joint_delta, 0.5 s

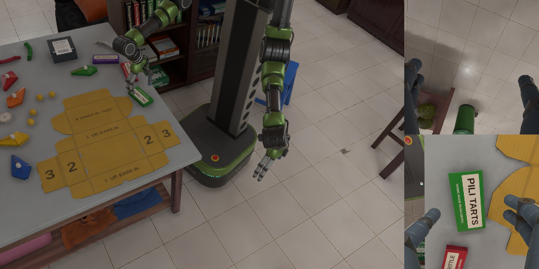R joints -3 7 72 10 -112 5, 451 -165 831, 11 12 -99, 99 -5 11, 87, tips 0 -52 146, 12 51 147, -12 51 147. L joints 40 16 62 -25 -105 -42, 382 527 841, 6 2 -100, -100 3 -6, 126, tips 0 75 145, 12 -74 147, -12 -74 147. Torso joints 786. Base. Camera 1152 743 1886, -51 -38 -77, -68 73 9

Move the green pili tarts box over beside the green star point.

R515610212489612465491t500505500i500496500m500496500 L500498503500499499500 B500500500
